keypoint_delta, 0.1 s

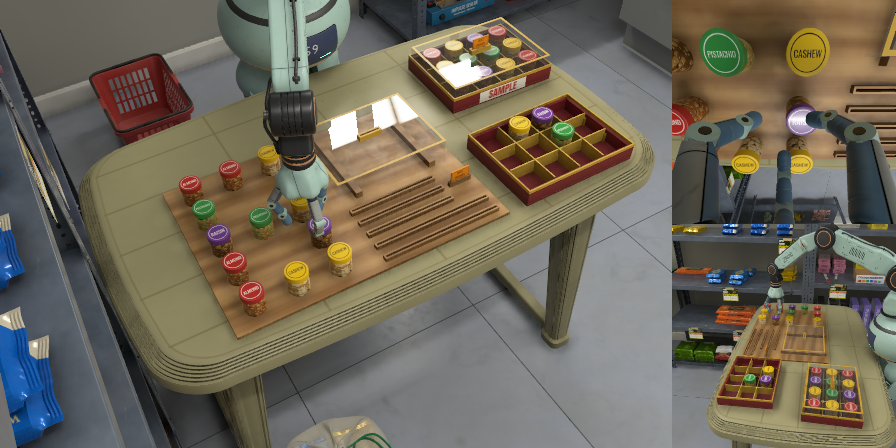R -117 959 912, 0 100 0, 100 0 -4, 57, tips 0 -36 146, 31 18 146, -31 18 146. Base. Camera 1048, -5 73 68, 100 6 0

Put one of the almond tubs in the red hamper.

R500500500t500500500i500500500m500500500 B500472500
